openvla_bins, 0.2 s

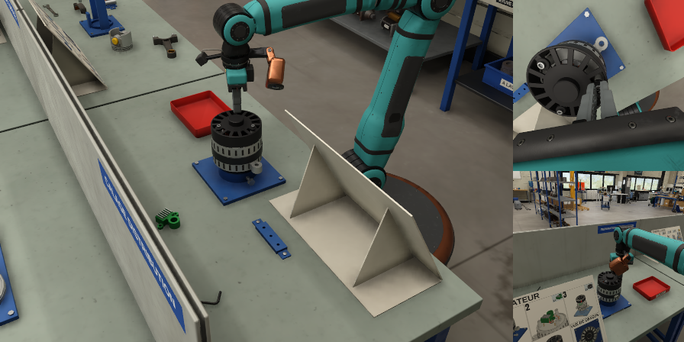R -51 -170 1372, 1 79 61, -11 -61 79, 8. Base. Camera 894, -1 -79 -61

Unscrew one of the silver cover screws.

128 128 128 128 191 176 41 128 128 128
